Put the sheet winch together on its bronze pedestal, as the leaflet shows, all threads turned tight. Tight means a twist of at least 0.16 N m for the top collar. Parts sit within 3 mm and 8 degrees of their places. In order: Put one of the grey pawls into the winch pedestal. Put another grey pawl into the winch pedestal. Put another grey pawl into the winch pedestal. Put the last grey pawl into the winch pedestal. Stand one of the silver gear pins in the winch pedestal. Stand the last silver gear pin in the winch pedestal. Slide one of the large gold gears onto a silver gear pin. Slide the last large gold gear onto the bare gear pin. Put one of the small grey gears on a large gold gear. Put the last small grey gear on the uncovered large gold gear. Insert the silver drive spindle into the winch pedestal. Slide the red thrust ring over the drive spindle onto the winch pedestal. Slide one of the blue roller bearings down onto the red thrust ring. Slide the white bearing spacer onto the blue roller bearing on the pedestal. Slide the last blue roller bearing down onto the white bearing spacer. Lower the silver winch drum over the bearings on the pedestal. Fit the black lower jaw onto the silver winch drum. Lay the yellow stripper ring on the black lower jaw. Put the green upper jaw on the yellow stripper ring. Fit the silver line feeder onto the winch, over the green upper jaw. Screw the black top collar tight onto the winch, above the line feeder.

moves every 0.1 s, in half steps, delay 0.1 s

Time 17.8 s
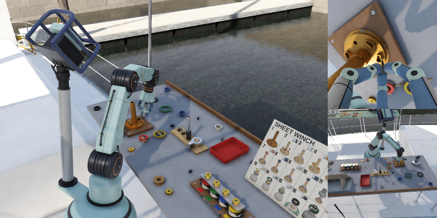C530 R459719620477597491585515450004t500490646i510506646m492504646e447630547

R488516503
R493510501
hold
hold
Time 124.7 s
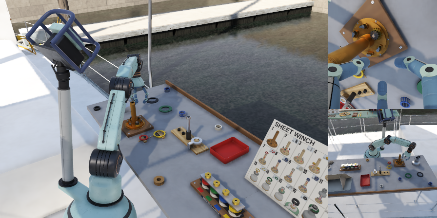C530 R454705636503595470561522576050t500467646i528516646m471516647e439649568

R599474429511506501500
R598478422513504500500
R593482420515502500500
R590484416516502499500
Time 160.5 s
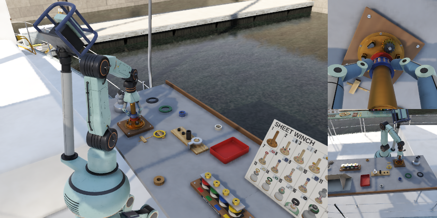C530 R443715619499600503588499548037t500473647i522512646m475514646e417611544

R500500500502500501500
hold
hold
Rt499512495i489493495m515490493
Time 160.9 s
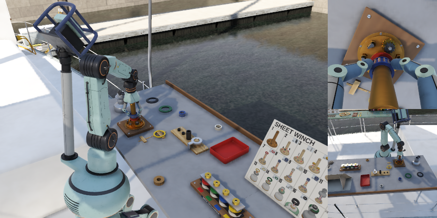C530 R443715619499600504588499548037t500474647i522512646m476514646e417611544

hold
Rt500506498i495496498m508495497
Rt500500501i500499500m500500501
Rt500498500i502501500m498501500
Rt500496500i503502500m497502500
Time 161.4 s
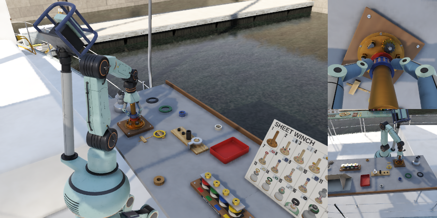C530 R443715619499600504588499548039t500473647i523512647m475514647e417611544

Rt500495499i506504499m495503499
Ri505503500
Ri503502500m499500500
hold
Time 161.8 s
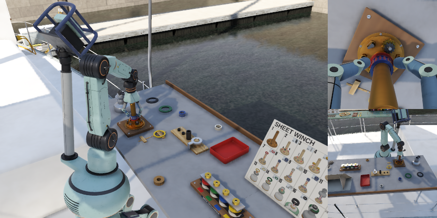C530 R443715619499600504588499548050t500467647i528515646m471517646e417611544

hold
Rm501500500
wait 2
R509488495t500492500i507505500m493504500
R522478490
R548484478498500499500i506504500
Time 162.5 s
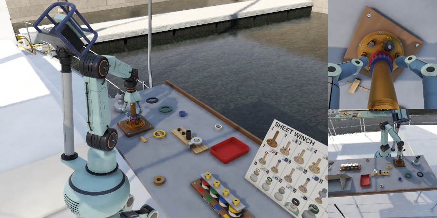C530 R444713618499600504588499548058t500463647i532518647m468518647e417611544

R573498470497498501500
R593504466t500499500
R605506465497500501500
R613508467
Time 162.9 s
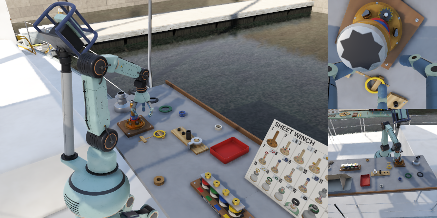C530 R461713612497600503587501549066t500459646i536521646m464521647e414611547

R616510470
R616512475496498498500
R613514480
R614516487
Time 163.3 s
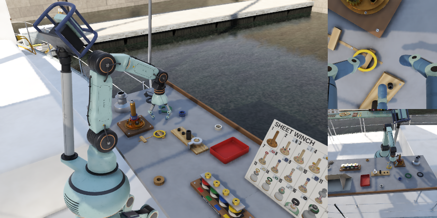C530 R486715605496600502587503549067t500459646i536521646m464521647e422612558

R617518491
R618520493497500496500
R616522497
R615522501
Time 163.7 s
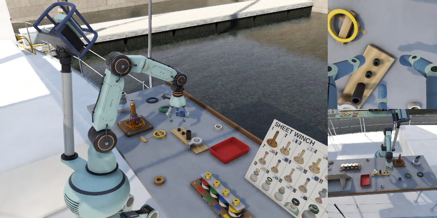C530 R511719603497600501587503549067t500459646i536521646m464521647e439618567

R615522501500502496500
R617522500
R618522498
R617522500
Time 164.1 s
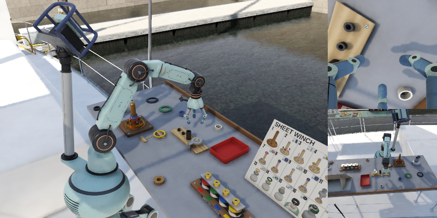C530 R536723602498600500587502549067t500459646i536521646m464521647e458629572

R615522499500500496500
R602522499
R587518499
R564514499499502497500
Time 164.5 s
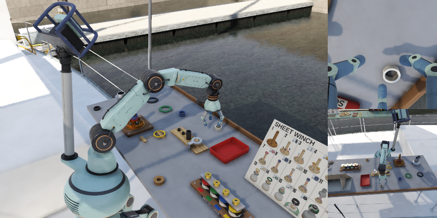C530 R559728602499600500587501549067t500459646i536521646m464521647e477645575

R542510500
R520504500
hold
R500500500
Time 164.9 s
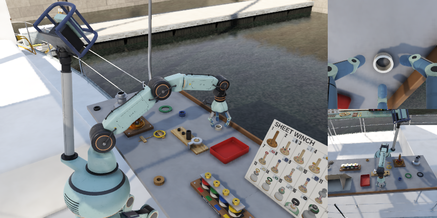C530 R567729601499600500588501548067t500459646i536521646m464521647e485656575

hold
R500502500t500505500i496498500m504497500
R500514504
R499526506501500498500t500505500i496497500m504498500
R500528504t500502500m503499500
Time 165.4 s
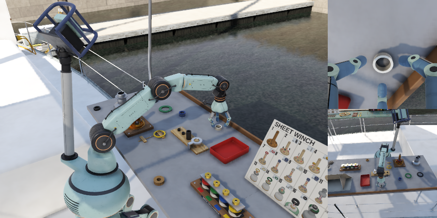C530 R567730602500600500588500548060t500462647i533520647m467519647e485656575

R499520502t500506499i493496498m508496498
R500514500t500503499i497498499m503498499
Rt500499500i500500501m499500500
Rt500498501
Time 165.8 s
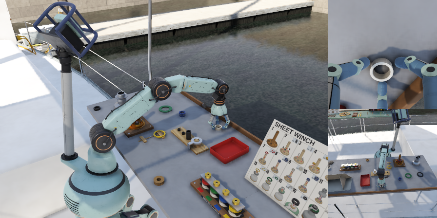C530 R567735602501600500588499548048t500467646i528516645m473516646e485656576

hold
Rt500504501i495498500m503498501
Rt500505500i495497500
Rt500506500i495497500m504498500
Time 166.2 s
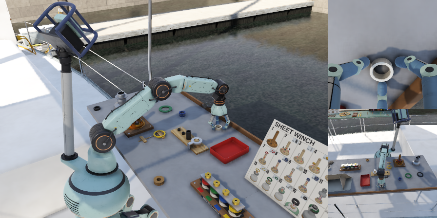C530 R567735602501600500588499548052t500466647i529517647m470517646e485656576

Rt500506500i495497500m505497500
Rt500506500i495497500m505497500
Rt500506500i495497500m505498500
Rt500502499i498499499m502499499
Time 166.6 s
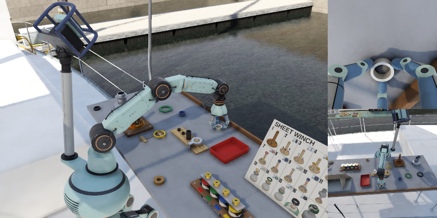C530 R567735602501600500588499548038t500474647i523513647m475514647e485656576

Rt500506498i493496497m507495497
Rt500510496i487493494m512492494
Rt500512495i485492493m515491493
hold
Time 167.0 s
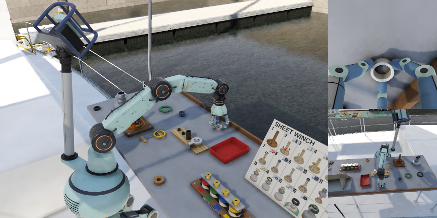C530 R567735602501600500588499548036t500475647i522513646m476514646e485656576

hold
R496478500t500507497i491495496m510493496
R488454501
R467432504t500508497
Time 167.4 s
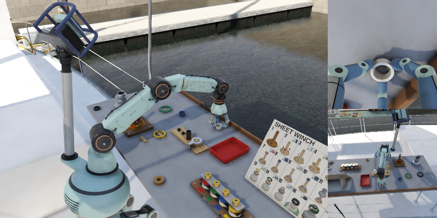C530 R566732602501600500588499548036t500475647i522512646m477514646e484655576

R446420506
R430414507
R421414509t500509497i489494496m511493496
R415416511t500511496i488493495m513492495
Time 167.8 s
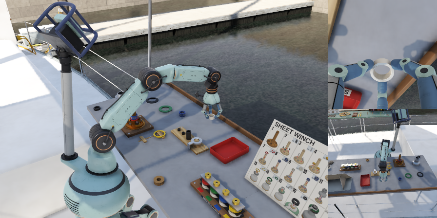C530 R554715604501600500588499548036t500475647i522512646m476514646e474642575

R413420510t500512496i486493494m514491494
R409426510
R406430511500500504500
R404438512
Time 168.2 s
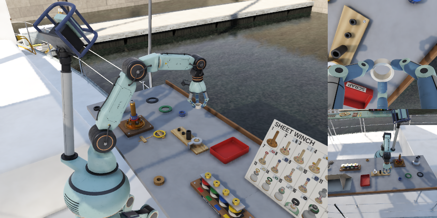C530 R535697606501600500588499548035t500475647i521513646m476514646e456627572

R401446513
R394454514
R389462515
R388474514
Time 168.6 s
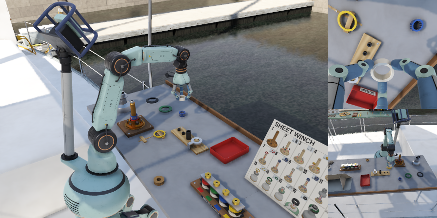C530 R512686610500600500588500548035t500475647i521513646m476514646e438618567

R388484514
R382492516
R381500515
R385504515498500504500
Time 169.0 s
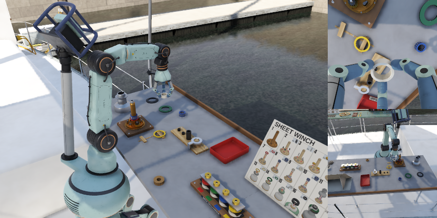C530 R487683613501600500588499548035t500475647i521513646m476514646e422612558

R384506517
R384508517
R387510516
R399514513
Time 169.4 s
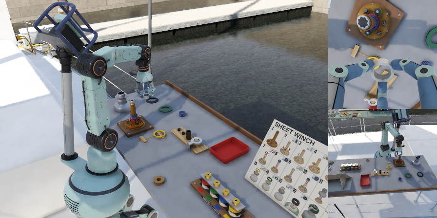C530 R462684616500600499588500548035t500475647i521513646m476514646e414611546

R413516512
R438514511
R461512508
R480506504
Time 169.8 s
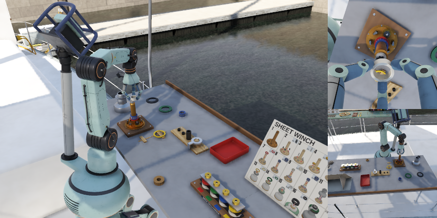C530 R445687618500600499588500548035t500475647i521513646m476514646e415611538

R493502501501500503500
hold
hold
hold
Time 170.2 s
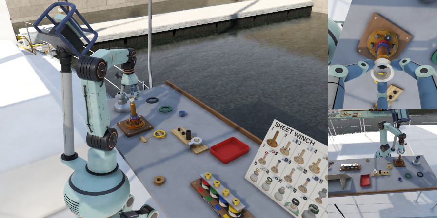C530 R443688619499600500588501548035t500475647i521513646m476514646e415611537

hold
Ri487492494m514490493
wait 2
R498514504
R496526505499500497500
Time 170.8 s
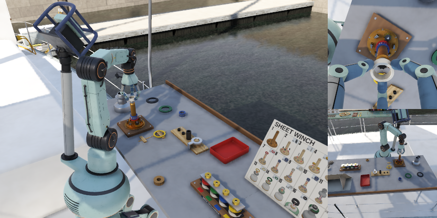C530 R443688619499600500588501548035t500475647i522512646m477513646e415611537

R499524502
R503518499
R503518499t500512495i487493494m513490494
R500526500
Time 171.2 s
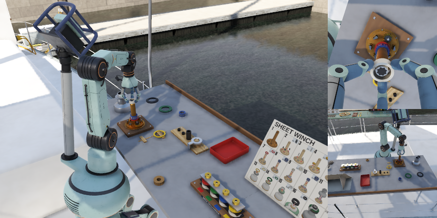C530 R443693619500600499588500548035t500475647i522512646m477513646e416611538

R500544500
R500558500
R500566500
R500564500
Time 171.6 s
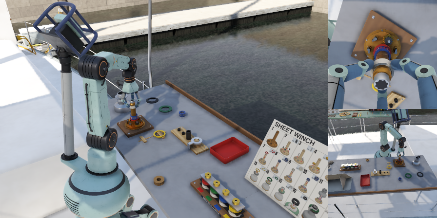C530 R443702619500600499588500548035t500475647i521512646m476513646e417611541

R500550500
R500534500
R500516500
hold
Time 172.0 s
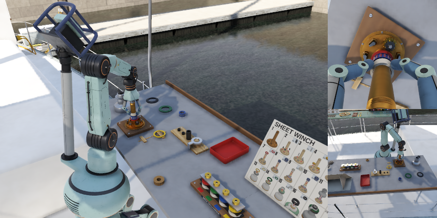C530 R443713619500600499588501548035t500475647i521512646m476513646e418611546

hold
Rt500506498i493497498m507495498
Rt500499500i500499500m501500500
Rt500498500i502501500m498501500
Rt500496500i503502500m497502500
Rt500496500i503502500m496502500
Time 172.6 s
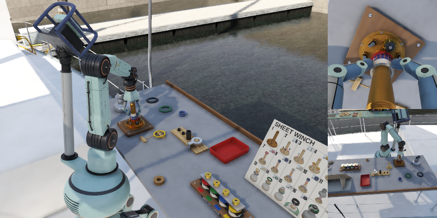C530 R443714619500600499588500548039t500473647i523513646m475514647e418611546

Ri503502500m498501500
Rt500498500
Ri502501500
R500500500
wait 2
R506488496502498501500t500489500i510506500m491506500
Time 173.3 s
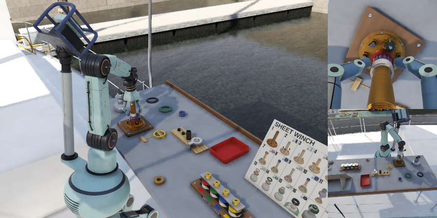C530 R443714619500600499588500548047t500469647i527516646m472516647e418611546

R518480491
R540488486503496504500
R563504488505492504500
R585514502505494503500
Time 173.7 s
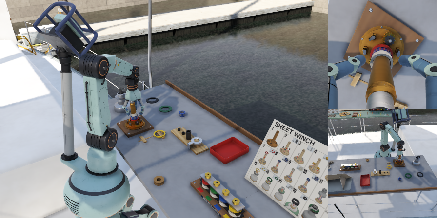C530 R447711617498600501587501550067t500458647i536521647m464521647e416611544

R599520520
R598524535
R600526547499502497500
R597526552
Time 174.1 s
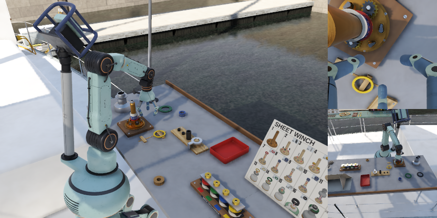C530 R468715620496600503585501552069t500458647i537521646m463521647e422612557

R594526553498502495500
R596526554498504495500
R594524553
R595524551499502497500
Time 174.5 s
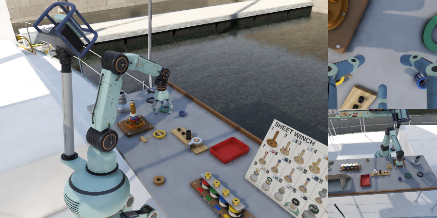C530 R486720630498600502586501551069t500458647i537521646m463522647e436619573

R594522550497502496500
R584520546
R570518539499502497500
R551512528
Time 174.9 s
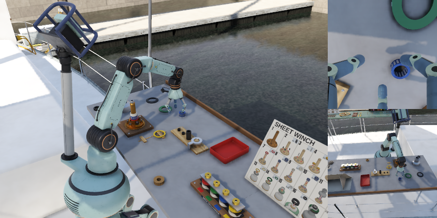C530 R509726642499600500587501549069t500458647i537521646m463522647e451630585

R535508521
R515504509
R503500504
hold
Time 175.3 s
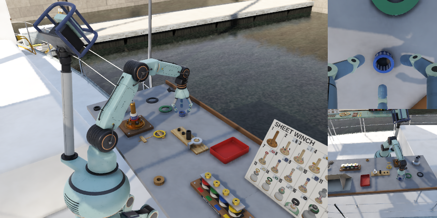C530 R517728646499600500587501549069t500458647i537521646m463522647e457637590

hold
R500516504501502498500t500505500i496497500m504497500
R501528507
R500530504t500505500i496498500m504497500
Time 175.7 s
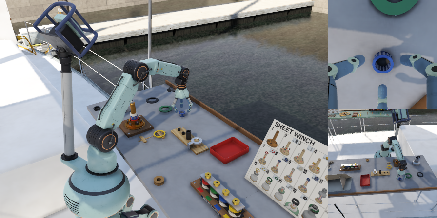C530 R517729646500600500588500548067t500459647i536521647m464521647e457637590

R499524502
R498514499t500506498i493496498m507496498
R500504500t500503499i497498499m504498499
Rt500499500i500500501m500501500
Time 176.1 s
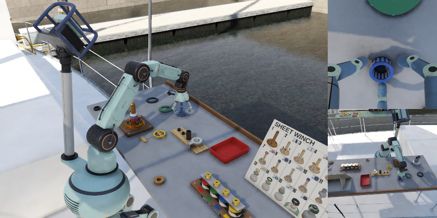C530 R517734647500600500588500548056t500465646i531518646m469518646e458638591

Ri502501501m498502501
Rt500503501i497498501m503498501
Rm503498500
R503502499t500505500i496498500m504497500
